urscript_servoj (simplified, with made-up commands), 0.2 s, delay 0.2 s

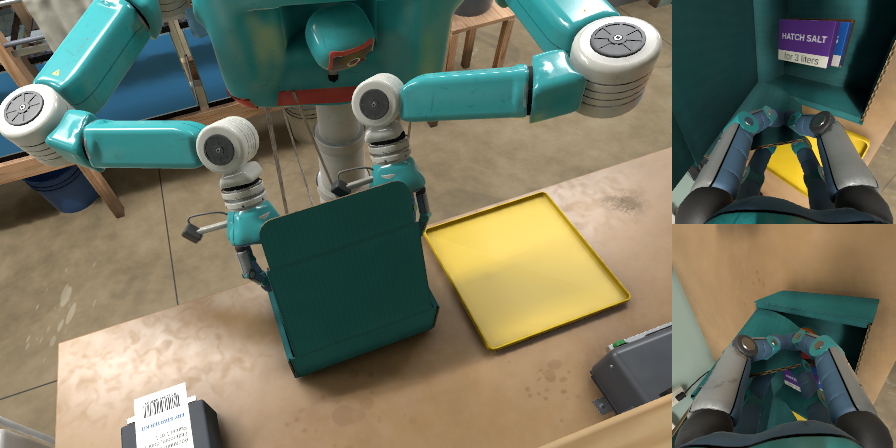R joints 65 43 -67 115 -136 78 116, 491 -104 147, 54 16 -82, -74 55 -38, 1, tips 0 -7 123, 8 0 123, 0 8 123, -8 0 123. L joints 82 35 -84 121 -127 98 -11, 422 108 150, 53 17 -83, -30 -88 -38, 2, tips 0 7 123, 7 0 122, 0 -8 123, -8 0 123. Torso joints 546. Base. Camera 838 28 753, -59 -4 -80, 2 100 -7
right: servoj([1.1358, 0.7550, -1.1651, 2.0135, -2.3701, 1.3687, 2.0237])
right: rq_move(252)
right: set_thumb([0.000, -0.007, 0.123])
right: set_index([0.008, 0.000, 0.123])
right: set_middle([0.000, 0.008, 0.123])
right: set_ring([-0.008, 0.000, 0.123])
left: servoj([1.4386, 0.6088, -1.4718, 2.1175, -2.2242, 1.7101, -0.1863])
left: rq_move(251)
left: set_thumb([0.000, 0.007, 0.123])
left: set_index([0.007, 0.000, 0.122])
left: set_middle([0.000, -0.008, 0.123])
left: set_ring([-0.008, 0.000, 0.123])
set_torso([0.546])
set_base([0.000, 0.000, 0.0000])

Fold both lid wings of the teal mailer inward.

right: servoj([1.0349, 0.7913, -1.2210, 2.1139, -2.6481, 1.3037, 2.0870])
right: rq_move(255)
right: set_thumb([0.000, 0.006, 0.114])
right: set_index([-0.011, -0.001, 0.110])
right: set_middle([0.000, -0.011, 0.111])
right: set_ring([0.011, -0.001, 0.110])
left: servoj([1.4725, 0.5213, -1.6423, 2.1564, -2.3821, 1.7796, -0.0534])
left: rq_move(255)
left: set_thumb([0.000, -0.006, 0.114])
left: set_index([-0.011, 0.000, 0.111])
left: set_middle([0.000, 0.010, 0.111])
left: set_ring([0.011, 0.000, 0.110])
set_base([0.000, 0.000, 0.0004])
